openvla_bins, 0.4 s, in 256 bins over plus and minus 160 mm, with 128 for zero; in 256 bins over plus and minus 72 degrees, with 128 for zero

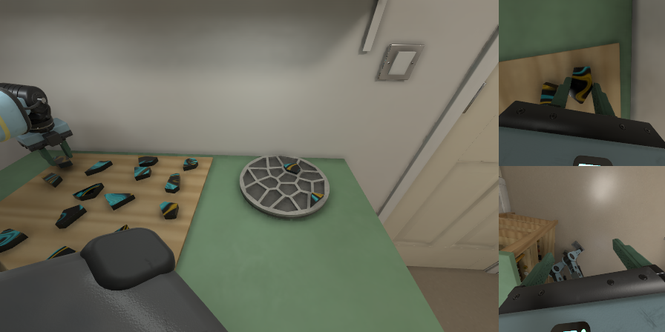R 459 377 -28, -1 79 61, 34 58 -74, 110. L -632 -27 640, -19 72 67, 42 -56 72, 39. Base. Head 40 38. Camera 422, 0 -79 -61

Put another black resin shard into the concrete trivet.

128 128 128 128 128 128 255 176 114 110 124 145 140 73 128 128 128 128 128
